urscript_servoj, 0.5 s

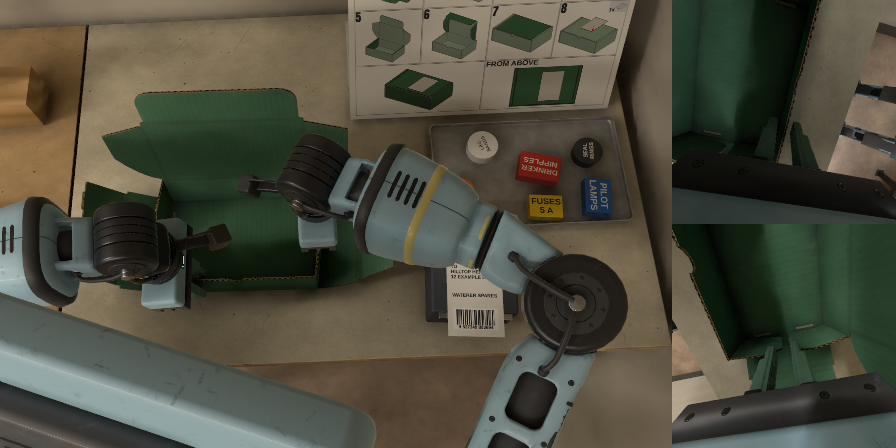R joints 143 34 -106 100 -75 82 -29, 528 -150 73, 3 2 -100, 100 2 3, 20. L joints 129 25 -89 108 -82 82 -7, 457 25 57, 0 -18 -98, -100 -1 0, 20. Torso joints 327. Base. Camera 213 -177 978, 33 0 -94, -4 -100 -1
servoj([2.5017, 0.5878, -1.8463, 1.7377, -1.3040, 1.4250, -0.4999]) # right
rq_move(208) # right
servoj([2.2558, 0.4291, -1.5499, 1.8771, -1.4290, 1.4260, -0.1147]) # left
rq_move(210) # left
set_torso([0.327])
set_base([0.000, 0.000, 0.0000])

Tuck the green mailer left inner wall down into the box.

servoj([2.4906, 0.5868, -1.8542, 1.7383, -1.3094, 1.4190, -0.5018]) # right
rq_move(207) # right
servoj([2.2886, 0.5976, -1.3807, 1.8830, -1.3415, 1.5174, -0.9330]) # left
set_base([0.000, 0.000, 0.0002])
